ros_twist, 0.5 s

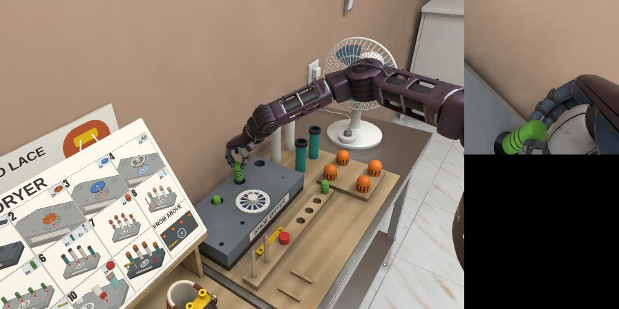R 630 -314 143, 0 0 -100, 97 -26 0, 17, tips 13 25 104, 20 55 105, 5 54 105, -9 36 47, -18 35 43. Base. Camera 322 514 794, 30 -77 -57, -95 -31 -8

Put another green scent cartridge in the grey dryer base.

twist: {linear: {x: -0.008, y: 0.001, z: -0.067}, angular: {x: -0.01, y: -0.09, z: 0.00}}
gripper: {position: 0.002}
thumb: {thumb_x: 0.000, thumb_y: 0.000, thumb_z: 0.000}
index: {index_x: 0.000, index_y: 0.000, index_z: 0.000}
middle: {middle_x: 0.000, middle_y: 0.000, middle_z: 0.000}
ring: {ring_x: 0.000, ring_y: 0.000, ring_z: 0.000}
little: {little_x: 0.000, little_y: 0.000, little_z: 0.000}
cmd_vel: {linear: {x: 0.000, y: 0.000}, angular: {z: 0.000}}
